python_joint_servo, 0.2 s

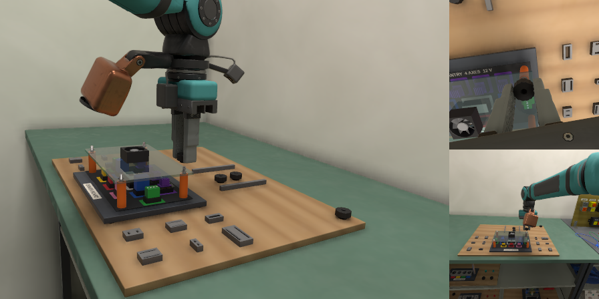R joints -38 -4 110 0 74 -166, 492 331 105, 0 0 -100, 40 -92 0, 24. Camera 411 -262 256, 24 94 -23, 97 -23 5
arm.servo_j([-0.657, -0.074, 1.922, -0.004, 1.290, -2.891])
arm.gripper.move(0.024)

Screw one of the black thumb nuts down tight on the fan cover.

arm.servo_j([-0.655, -0.072, 1.928, -0.004, 1.282, -2.891])
arm.gripper.move(0.014)
